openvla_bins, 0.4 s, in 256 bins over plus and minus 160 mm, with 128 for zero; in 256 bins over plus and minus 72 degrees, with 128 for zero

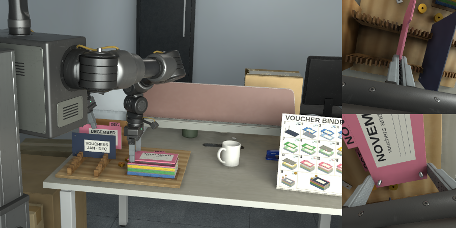R -145 161 1860, -3 96 27, -14 26 -95, 104. L -338 51 2010, 31 93 20, -15 26 -95, 3. Base. Camera 1489, 3 -96 -27

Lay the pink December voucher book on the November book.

128 131 129 128 128 128 220 128 120 126 128 128 128 0 128 128 128
